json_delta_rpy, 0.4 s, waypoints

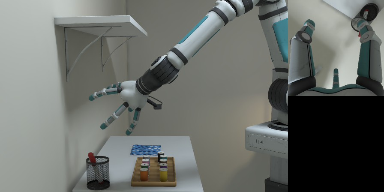R 473 -422 1222, 18 -81 -56, 98 16 8, 158, tips 0 -90 147, 85 -28 147, 52 72 147, -53 72 146, -86 -28 146. Camera 1167 538 1410, -65 -75 -12, -75 66 -2

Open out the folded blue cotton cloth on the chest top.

{"arm": {"position": {"x": -17.8, "y": -26.4, "z": -5.3}, "rotation": {"roll": 1.1, "pitch": 3.5, "yaw": -3.1}, "grip": 0.90, "thumb": {"thumb_x": 0.0, "thumb_y": 13.9, "thumb_z": 0.2}, "index": {"index_x": -9.7, "index_y": 3.2, "index_z": 0.1}, "middle": {"middle_x": -6.2, "middle_y": -8.3, "middle_z": 0.0}, "ring": {"ring_x": 7.2, "ring_y": -9.0, "ring_z": 0.3}, "little": {"little_x": 10.4, "little_y": 3.3, "little_z": 0.2}}}
